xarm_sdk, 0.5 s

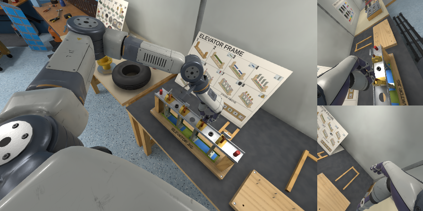R 391 -469 557, 0 0 -100, 100 0 0, 96, tips 15 -12 123, 21 106 124, 4 106 125, -13 107 122, -28 104 102. L 469 57 228, 0 1 -100, -11 99 1, 0, tips 21 -47 121, 23 -56 124, 5 -47 120, -10 -40 58, -21 -40 52. Base. Camera 111 43 699, 51 34 -79, 56 -83 0
right.set_servo_cartesian([390.6, -468.8, 557.1, 180.0, 0.0, 89.9])
right.set_gripper_position(850)
right.move_thumb(15.0, -12.0, 123.1)
right.move_index(21.1, 105.7, 124.2)
right.move_middle(4.0, 106.3, 125.3)
right.move_ring(-12.5, 106.7, 121.6)
right.move_little(-28.1, 104.4, 102.2)
left.set_servo_cartesian([468.9, 57.4, 227.6, 179.3, 0.0, -173.8])
left.set_gripper_position(0)
left.move_thumb(21.0, -46.8, 120.9)
left.move_index(23.1, -56.5, 123.8)
left.move_middle(5.3, -46.9, 120.3)
left.move_ring(-9.7, -40.5, 57.7)
left.move_little(-21.4, -40.0, 52.3)
base.move(0.0, 0.0, 0.0)

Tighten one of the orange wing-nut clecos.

right.set_servo_cartesian([391.6, -469.7, 556.4, 180.0, 0.0, 89.9])
left.set_servo_cartesian([470.1, 55.4, 228.8, 179.4, -0.3, -229.8])
left.move_thumb(15.9, -45.2, 120.8)
left.move_index(22.1, -56.8, 123.7)
left.move_middle(6.2, -54.7, 122.8)
left.move_ring(-9.6, -41.2, 58.9)
left.move_little(-21.7, -40.9, 52.3)
base.move(0.0, -0.1, 0.0)
